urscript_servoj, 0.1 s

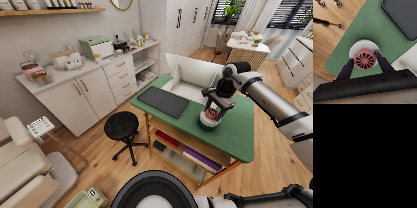R joints 95 100 -77 106 -76 99 -93, 595 -304 101, 0 0 -100, 96 29 0, 67. Torso joints 604. Base. Camera 252 -4 500, 72 -3 -69, -5 -100 0
servoj([1.6601, 1.7500, -1.3387, 1.8563, -1.3288, 1.7363, -1.6235])
rq_move(100)
set_torso([0.604])
set_base([0.000, 0.000, 0.0000])

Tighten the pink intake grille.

rq_move(193)
set_base([0.000, 0.000, 0.0002])
